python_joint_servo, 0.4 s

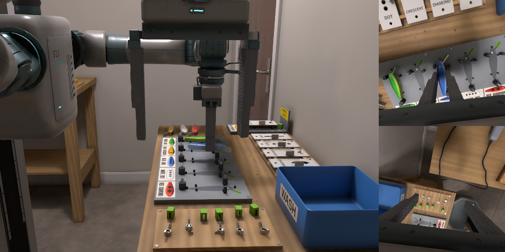R joints 137 74 -113 114 -70 106 -55, 448 -468 216, 0 0 -100, -100 -7 0, 128. L joints 88 8 -83 102 90 -97 89, 513 -67 49, 0 0 -100, -8 -100 0, 23. Torso joints 622. Base. Camera 427 -909 350, 4 96 -28, 100 -4 0
right.servo_j([2.385, 1.300, -1.965, 1.983, -1.223, 1.852, -0.955])
right.gripper.move(0.128)
left.servo_j([1.541, 0.148, -1.452, 1.787, 1.563, -1.690, 1.560])
left.gripper.move(0.023)
torso.move(0.622)
base.move(0.000, 0.000, 0.000)

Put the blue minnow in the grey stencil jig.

right.servo_j([2.384, 1.300, -1.965, 1.983, -1.222, 1.851, -0.954])
left.servo_j([1.524, 0.142, -1.459, 1.795, 1.546, -1.677, 1.658])
left.gripper.move(0.016)
